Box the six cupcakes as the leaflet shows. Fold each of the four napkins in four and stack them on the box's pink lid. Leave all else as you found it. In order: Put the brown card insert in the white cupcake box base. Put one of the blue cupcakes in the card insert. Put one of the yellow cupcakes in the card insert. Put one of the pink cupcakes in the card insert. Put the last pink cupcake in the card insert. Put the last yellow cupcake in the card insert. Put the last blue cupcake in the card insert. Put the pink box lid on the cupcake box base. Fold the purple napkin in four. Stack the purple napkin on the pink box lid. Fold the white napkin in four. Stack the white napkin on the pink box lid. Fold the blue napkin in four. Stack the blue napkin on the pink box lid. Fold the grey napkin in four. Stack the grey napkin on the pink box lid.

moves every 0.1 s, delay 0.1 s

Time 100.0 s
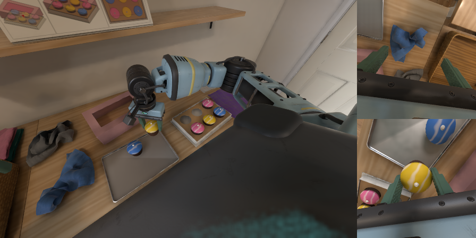C550 R475602324500600499401500517058e552552342 L395569261500600500418500443110e370530190 E465550

R530501523500499500500
R530500523501498500500
R530501523
R529501523500499500500
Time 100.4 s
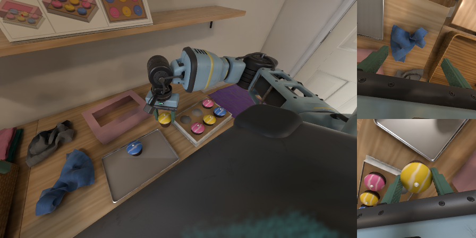C550 R489602334500600500401500515058e567552341 L396569261500600500418500443110e370530190 E465550

R530501522500499500500
R530500523
R530500523500499499500
R530500523500498499500
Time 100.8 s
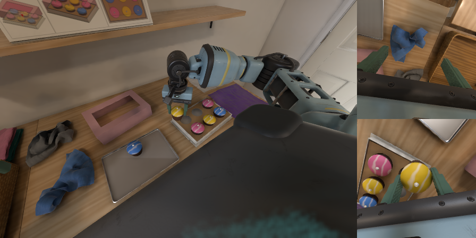C550 R502602344499600500401499514058e580551338 L396569261500600500418500443110e370530190 E465550

R530500523
R529500523501499500500
R529500522e524494490
R530501522500499500500
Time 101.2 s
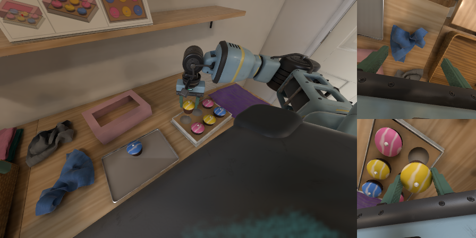C550 R515602354500600500401500511058e591550334 L396569261500600500418500443110e370530190 E465550

R527507521500499500500
R523515518500499500500
R514521511
R505524504
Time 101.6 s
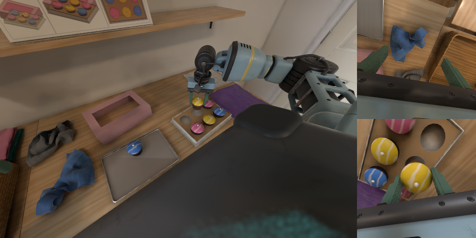C550 R526607362499600500400499510058e597551331 L395569261500600500418500443110e370530190 E465550

R500520501
R499512500
hold
R500501500
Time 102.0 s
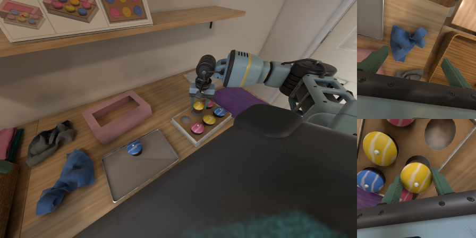C550 R526614363500600500400500510058e597553331 L395569261500600500418500443110e370530190 E465550

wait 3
R500500500
R500501500
R499503501
R499504501
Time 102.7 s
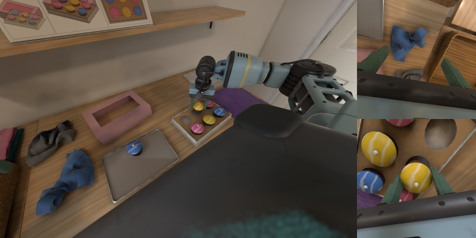C550 R526615363500600500400500510058e596553331 L395569261500600500418500443110e370530190 E465550

R499505501
R500505501
R500505501
R499504500
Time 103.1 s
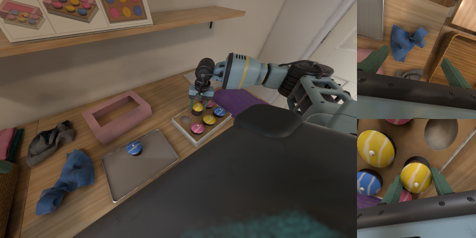C550 R526617363500600500400500510058e596554331 L395569261500600500418500443110e370530190 E465550

R499505500
R500505500
R501505500
R500505500
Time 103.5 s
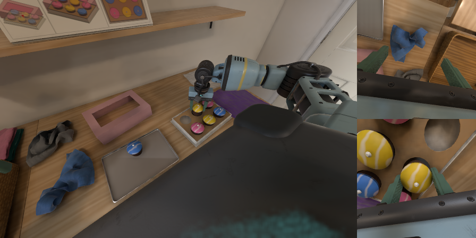C550 R526619363500600500400500510058e596554331 L395569261500600500418500443110e370530190 E465550

R500505500
R500505500
R500505500
R500505500
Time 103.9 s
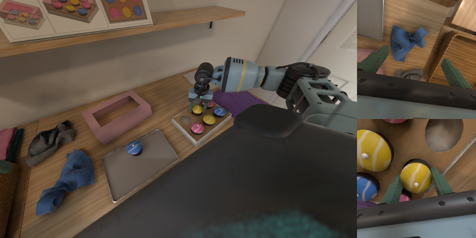C550 R526622363500600500400500510058e595555332 L395569261500600500418500443110e370530190 E465550

R500504500
R500503500
hold
R500501500
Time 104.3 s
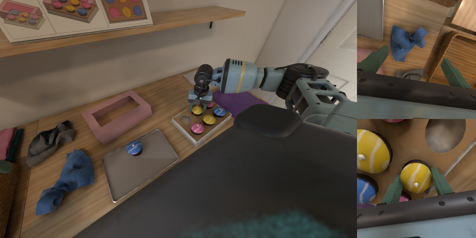C550 R526623363500600500400500510058e595556332 L395569261500600500418500443110e370530190 E465550

R500500500
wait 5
R500500500500500500526
hold
hold
hold
